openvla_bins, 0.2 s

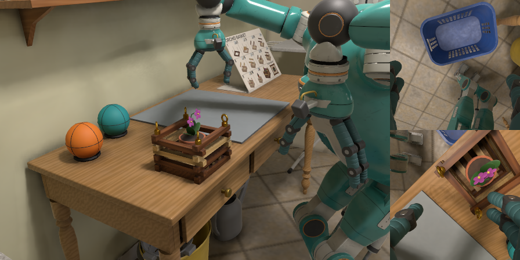R 46 -145 1008, 4 92 39, -95 16 -27, 81, tips 0 -50 146, 12 48 147, -12 49 147. L 217 54 607, 5 92 39, -62 -28 73, 126, tips 0 75 145, 12 -74 147, -12 -74 147. Base. Camera 514, -5 -92 -39

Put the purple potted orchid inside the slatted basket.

149 120 139 128 128 128 164 128 128 128 128 128 128 128 128 128 128 128 128 128 128 128 255 128 128 128 128 128 128 128 128 128 128 128 128
